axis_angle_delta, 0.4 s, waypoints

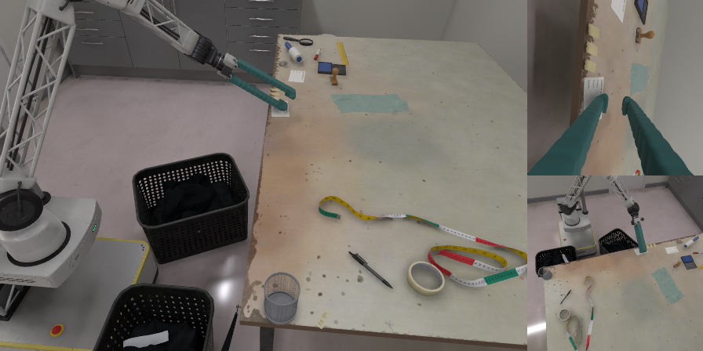R 923 618 871, 87 1 -49, 49 0 87, 39. Camera 923 -675 1617, -5 73 -68, 100 8 1

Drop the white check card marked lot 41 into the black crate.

position: -4.2 -0.9 -0.3; rotation: -0.52 0.63 -0.59 0.8; gripper: 4.1
